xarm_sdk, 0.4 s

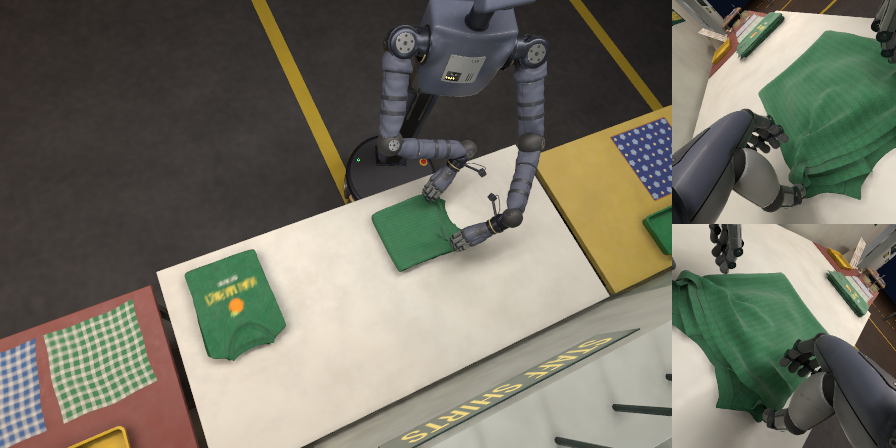R 404 12 66, 5 -5 -100, 75 -66 7, 57, tips 15 11 125, 21 83 126, 4 83 125, -12 83 122, -28 86 109. L 600 90 69, 3 -10 -99, -29 95 -10, 58, tips 15 -10 124, 21 -83 125, 4 -83 125, -12 -83 122, -28 -85 109. Base. Camera 1115 -584 1584, -35 11 -93, 2 99 11
right.set_servo_cartesian([404.2, 11.8, 66.0, 175.8, 0.2, 48.4])
right.set_gripper_position(507)
right.move_thumb(14.8, 10.8, 124.5)
right.move_index(20.8, 83.3, 125.5)
right.move_middle(4.2, 82.8, 125.1)
right.move_ring(-12.4, 83.3, 121.8)
right.move_little(-27.6, 85.6, 109.4)
left.set_servo_cartesian([600.3, 90.2, 69.1, -174.1, -0.3, -163.1])
left.set_gripper_position(509)
left.move_thumb(15.2, -10.5, 124.0)
left.move_index(21.0, -82.8, 125.1)
left.move_middle(3.9, -83.2, 125.3)
left.move_ring(-12.4, -83.4, 121.8)
left.move_little(-27.6, -85.4, 109.0)
base.move(0.0, 0.0, 0.0)

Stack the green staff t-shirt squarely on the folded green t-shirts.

right.set_servo_cartesian([410.6, 6.3, 88.9, 180.1, 0.0, 48.4])
right.move_thumb(14.8, 10.9, 124.5)
right.move_index(20.9, 83.8, 125.2)
right.move_middle(4.5, 82.5, 125.7)
right.move_ring(-12.8, 84.0, 122.0)
right.move_little(-27.6, 85.6, 109.5)
left.set_servo_cartesian([602.9, 82.1, 90.3, -179.4, -0.5, -157.9])
left.set_gripper_position(507)
left.move_thumb(15.0, -9.7, 124.1)
left.move_index(21.0, -82.6, 125.1)
left.move_middle(3.7, -83.1, 125.7)
left.move_ring(-12.3, -83.3, 121.8)
left.move_little(-28.5, -84.7, 109.4)
